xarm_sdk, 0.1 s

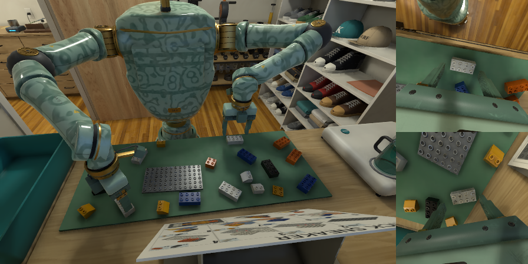R 587 -160 902, 0 0 -100, 79 61 0, 78. L 356 235 901, -1 0 -100, 4 100 0, 78. Base. Camera 880 21 1366, -75 9 -65, 12 99 0
right.set_servo_cartesian([587.4, -160.2, 902.2, -179.9, -0.1, 127.6])
right.set_gripper_position(603)
left.set_servo_cartesian([356.2, 234.8, 901.5, -179.8, -0.3, 177.7])
left.set_gripper_position(603)
base.move(0.0, 0.0, 0.0)

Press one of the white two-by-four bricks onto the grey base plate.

right.set_servo_cartesian([591.4, -162.1, 895.6, -180.6, 0.0, 126.7])
left.set_servo_cartesian([355.9, 235.0, 901.9, -179.8, -0.3, 177.7])
